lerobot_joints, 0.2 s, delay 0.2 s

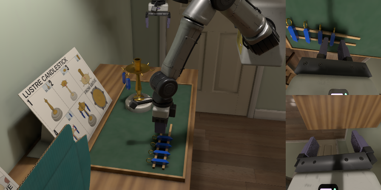R joints 100 17 -79 94 -80 101 -20, 494 -3 287, 2 3 -100, 99 15 3, 94. L joints -38 145 -29 104 -8 25 -37, 395 562 79, 4 0 -100, 0 -100 0, 30. Torso joints 383. Base. Camera 286 1350 676, 18 -84 -50, -98 -20 -3
{"right_j1.pos": 100.3, "right_j2.pos": 16.8, "right_j3.pos": -79.3, "right_j4.pos": 93.9, "right_j5.pos": -80.0, "right_j6.pos": 100.6, "right_j7.pos": -19.7, "right_grip.pos": 100, "left_j1.pos": -38.2, "left_j2.pos": 145.1, "left_j3.pos": -29.1, "left_j4.pos": 103.9, "left_j5.pos": -8.2, "left_j6.pos": 25.1, "left_j7.pos": -36.8, "left_grip.pos": 32, "t1.pos": 383.1, "forward.pos": 0.0, "left.pos": 0.0, "turn_left.pos": 0.0}

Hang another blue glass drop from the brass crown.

{"right_j1.pos": 100.2, "right_j2.pos": 16.9, "right_j3.pos": -79.4, "right_j4.pos": 94.0, "right_j5.pos": -80.1, "right_j6.pos": 100.5, "right_j7.pos": -19.7, "right_grip.pos": 100, "left_j1.pos": -39.6, "left_j2.pos": 145.3, "left_j3.pos": -28.4, "left_j4.pos": 102.7, "left_j5.pos": -9.9, "left_j6.pos": 27.3, "left_j7.pos": -35.1, "left_grip.pos": 32, "t1.pos": 384.3, "forward.pos": -0.2, "left.pos": 0.0, "turn_left.pos": 0.0}
